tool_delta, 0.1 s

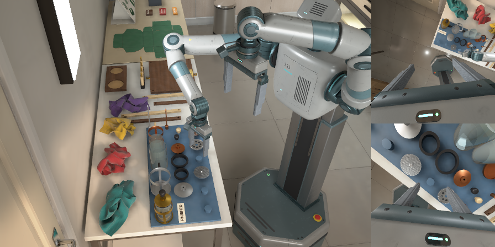R 50 1297 1267, 0 100 -1, -64 0 77, 88. L 169 730 925, 0 100 0, -57 0 82, 128. Base. Camera 1377, -1 67 74, 100 1 0

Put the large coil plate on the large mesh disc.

R468548505500499500500 L500500500500500500500 B500500500
